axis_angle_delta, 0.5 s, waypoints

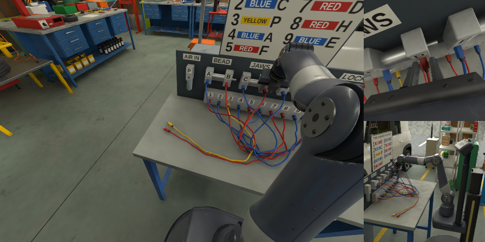R 644 -34 177, 52 -4 -85, -6 -100 1, 27. Base. Camera 18 177 531, 66 20 -73, 29 -96 0

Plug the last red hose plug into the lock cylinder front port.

position: -4.6 1.7 4.2; rotation: 0.00 -0.02 1.00 3.0
base: 0.0 0.0 0.0
